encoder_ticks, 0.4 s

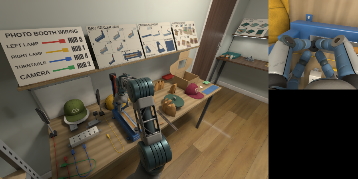R joints 80 -49 28 90 -4 51 -150, 504 -386 125, 18 -5 -98, -53 84 -14, 21, tips 0 -20 157, 20 0 157, 0 20 157, -20 0 157. Torso joints 538. Base. Head -52 33. Camera -5 93 750, 51 -66 -55, -79 -61 0
2954,1485,2363,3077,2005,2634,346,21,0,-20,157,20,0,157,0,20,157,-20,0,157,538,0,0,2048,1454,2426

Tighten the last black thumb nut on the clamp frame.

3032,1405,2301,3195,1987,2459,192,14,0,-16,157,18,0,157,0,16,157,-16,0,157,538,0,0,2048,1454,2428
